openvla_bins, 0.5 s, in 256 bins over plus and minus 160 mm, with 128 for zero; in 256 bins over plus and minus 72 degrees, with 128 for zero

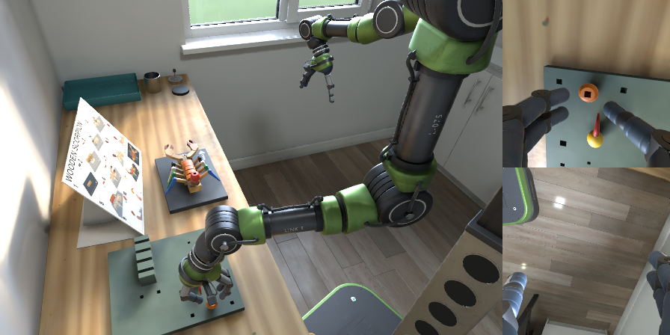R 260 -300 1334, -3 75 66, -63 -52 57, 126, tips 0 -75 146, 12 74 147, -12 74 147. L -99 305 812, 10 72 69, -94 30 -18, 36, tips 0 27 145, 12 -26 146, -12 -26 147. Base. Camera 851, 3 -75 -66

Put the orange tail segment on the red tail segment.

128 128 128 128 128 128 255 128 128 128 128 128 128 128 128 128 127 145 144 128 127 128 74 128 128 128 128 128 128 128 128 128 128 128 128
